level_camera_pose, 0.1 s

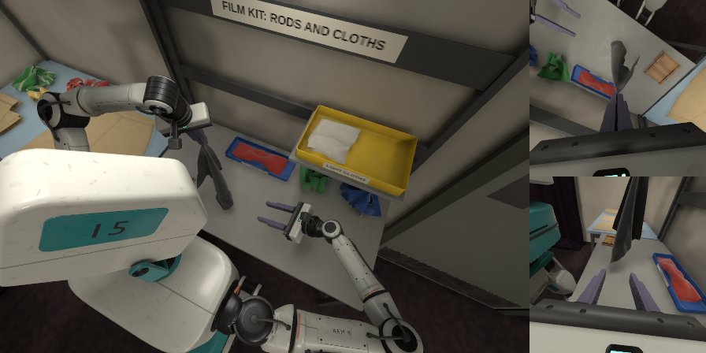R -5 836 324, -80 42 42, 47 1 88, 55. L -199 592 468, 7 95 30, -97 13 -19, 2. Base. Camera 973, -1 87 49, 100 1 0
R499709331420542542547501588055 L450648367507595530403513481002 B500500500

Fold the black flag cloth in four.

L450648367507595530403513481000
